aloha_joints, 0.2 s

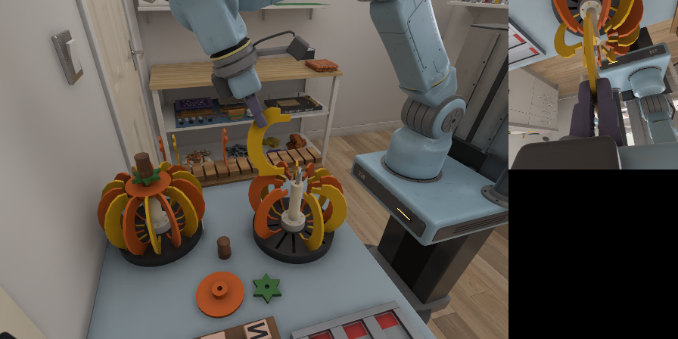R joints -6 37 8 66 -38 121 -20, 576 116 1126, -38 6 -92, -15 -99 0, 4. Torso joints 525. Camera 705 519 1311, -24 -79 -56, -96 28 1
[-0.097, 0.644, 0.148, 1.157, -0.669, 2.118, -0.347, 0.06, 0.525]

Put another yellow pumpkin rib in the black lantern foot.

[-0.099, 0.656, 0.146, 1.190, -0.630, 2.048, -0.310, 0.00, 0.525]
